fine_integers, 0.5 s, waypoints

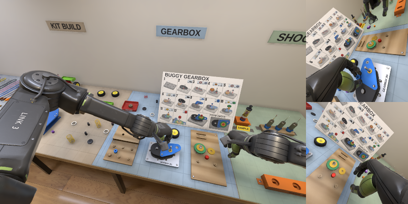R 456 -234 113, -1 -1 -100, 100 0 -1, 30, tips 15 25 124, 24 69 126, 6 69 125, -10 40 66, -21 39 59. L 464 41 68, 0 -1 -100, -78 62 -1, 10, tips 15 -35 124, 24 -59 126, 6 -61 126, -10 -43 57, -22 -41 52. Base. Camera 108 16 626, 74 16 -65, 21 -98 0
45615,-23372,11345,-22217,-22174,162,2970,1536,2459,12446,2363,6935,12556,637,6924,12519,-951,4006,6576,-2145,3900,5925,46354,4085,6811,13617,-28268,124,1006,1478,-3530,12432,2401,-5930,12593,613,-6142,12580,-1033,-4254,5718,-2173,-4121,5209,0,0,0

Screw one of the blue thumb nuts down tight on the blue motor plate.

45587,-23350,11360,-22218,-22177,161,3007,1569,2430,12425,2366,6928,12557,654,6905,12564,-956,4025,6544,-2116,3914,5888,46286,3983,7025,15917,-26953,137,1772,1505,-3091,12430,2414,-6427,12612,606,-6616,12607,-1021,-4261,5786,-2093,-4113,5219,-5,-3,-4
